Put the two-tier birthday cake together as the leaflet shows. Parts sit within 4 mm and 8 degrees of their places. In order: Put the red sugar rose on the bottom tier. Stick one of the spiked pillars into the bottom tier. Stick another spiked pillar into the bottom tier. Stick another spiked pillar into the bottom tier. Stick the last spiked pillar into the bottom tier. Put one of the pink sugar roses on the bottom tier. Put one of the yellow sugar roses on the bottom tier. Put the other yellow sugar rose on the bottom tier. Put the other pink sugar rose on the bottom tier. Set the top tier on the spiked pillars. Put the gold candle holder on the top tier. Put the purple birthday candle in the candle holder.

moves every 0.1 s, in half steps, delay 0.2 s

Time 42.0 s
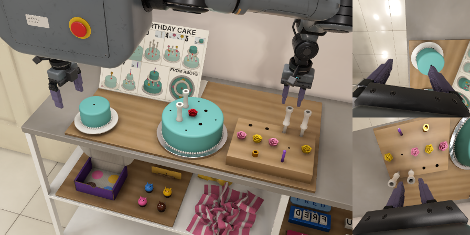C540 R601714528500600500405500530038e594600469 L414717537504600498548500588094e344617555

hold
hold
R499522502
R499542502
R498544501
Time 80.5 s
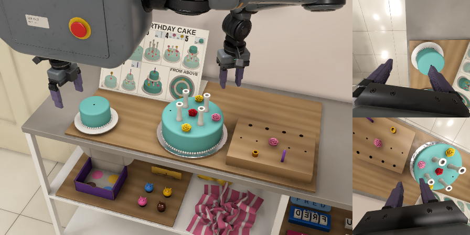C540 R552704537500600500404500472043e591597487 L414717537504600498548500588094e344616555

R566542453500464500500
R568546453501466498500
R565548454501466498500
R563550456500466500500
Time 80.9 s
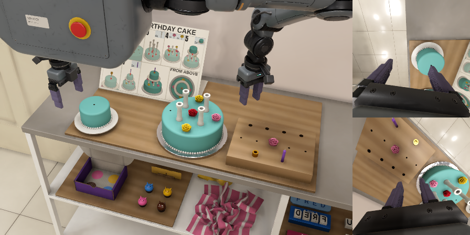C540 R567712527500600500416500446043e594596475 L414717537504600498548500588094e344617555

R560554457500468500500
R555556462500472500500
R547554468500474500500e497512503
R531544478500478500500e496512513
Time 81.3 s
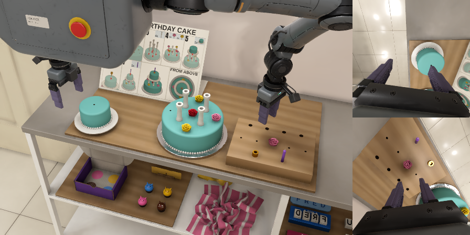C540 R582723517500600500432500427043e594598469 L414717537504600498548500588094e344617555

R515534490501484498500
R505520497
R501506498500498500500
hold
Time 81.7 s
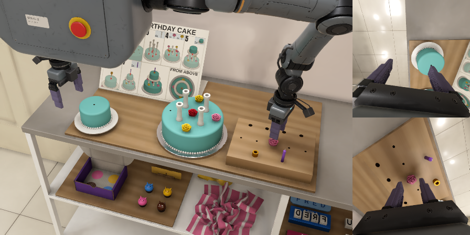C540 R589733512500600500445500417043e593601471 L414717537504600498548500588094e344617555

hold
R499514502
R499528502
R499538502
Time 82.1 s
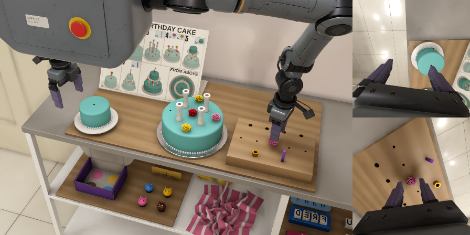C540 R589734512500600500446500416043e593601471 L414717537504600498548500588094e344617555

R499542502
R500534500
R500522500
R500510500
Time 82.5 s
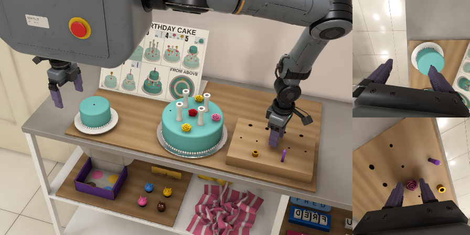C540 R589742512500600500446500416043e591607475 L414717537504600498548500588094e344617555

hold
R500500500
R500500500500500500484
hold
hold
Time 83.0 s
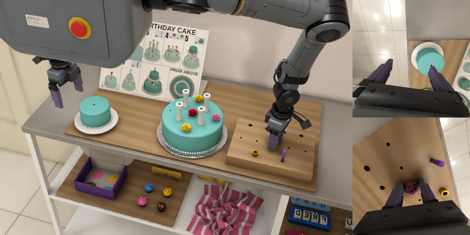C540 R589745512500600500446500416043e590609477 L414717537504600498548500588094e344617555

hold
hold
hold
R500488500
R500466500
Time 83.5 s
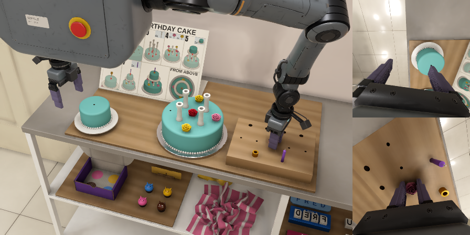C540 R589745512500600500446500416029e590609477 L414717537504600498548500588094e344617555

R499448502
R493442502
R476438510
R449436516e508468486
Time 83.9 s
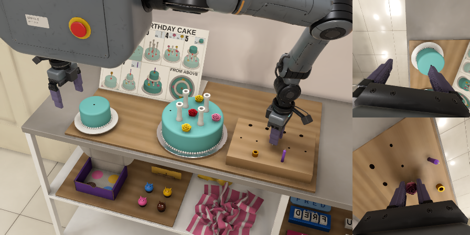C540 R589740512500600500446500416029e592605473 L414717537504600498548500588094e344617555

R430438525e506472502
R418444530
R414450531
R411454532
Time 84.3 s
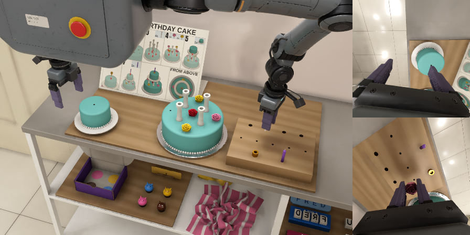C540 R579724515500600500446500416029e594597470 L414717537504600498548500588094e344617555

R409458532
R409462534
R406466535e485502566
R404470535e480500575
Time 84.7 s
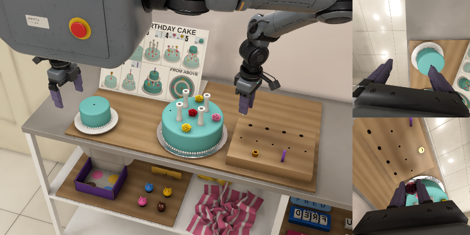C540 R559714522500600500446500416029e594597476 L414717537504600498548500588094e344617555

R404474535
R403480534
R403488534
R402494536e448516587
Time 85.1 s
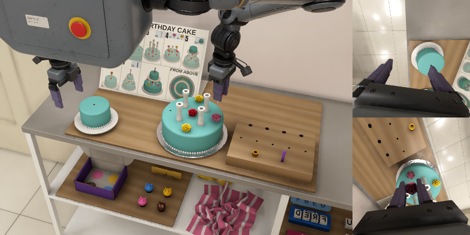C540 R541707529500600500446500416029e588598492 L414717537504600498548500588094e344617555

R402508536e437522586
R406524535e430532577
R419544528e433542560
R438564521e440548541
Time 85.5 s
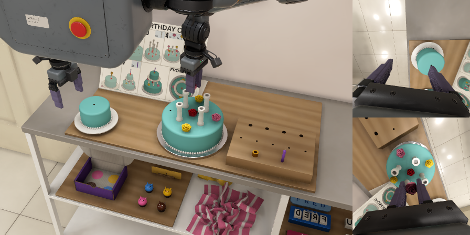C540 R516706537500600500446500416029e576602511 L414717537504600498548500588094e344617555

R461572514e454546522
R481564507e471538506
R495542503e488522499
R500518500
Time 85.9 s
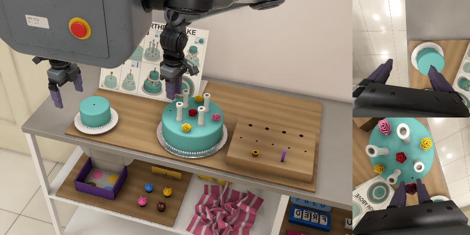C540 R502719542500600499446500416029e562612521 L413717537504600498548500588094e344617555

hold
hold
R500510500
R500522500
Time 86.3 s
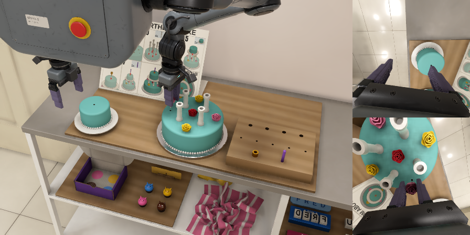C540 R501724542500600500446500416029e560615521 L414717537504600498548500588094e344617555

R498530499
R498532499
R500528500
R500522500
